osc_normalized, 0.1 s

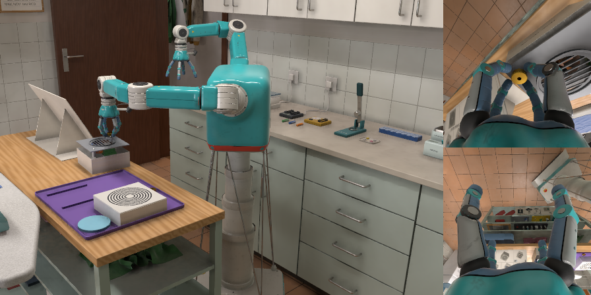R 326 -419 288, 0 0 -100, 0 100 0, 126, tips 0 -73 123, 72 0 123, 0 72 123, -72 0 123. L 557 53 112, 0 1 -100, -76 65 0, 32, tips 0 23 123, 23 0 123, 0 -23 123, -23 0 123. Base. Camera -89 1948 710, 8 -94 -32, -100 -9 1

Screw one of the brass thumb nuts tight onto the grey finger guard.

[0.000, 0.000, 0.000, 0.000, 0.000, 0.000, -1.00, 0.000, 0.000, 0.000, 0.000, 0.000, 0.000, 0.000, 0.000, 0.000, 0.000, 0.000, 0.000, -0.001, 0.003, 0.003, 0.000, 0.001, 0.160, 0.48, 0.000, 0.000, 0.000, 0.000, 0.000, 0.000, 0.000, 0.000, 0.000, 0.000, 0.000, 0.000, 0.000, 0.000, 0.000]
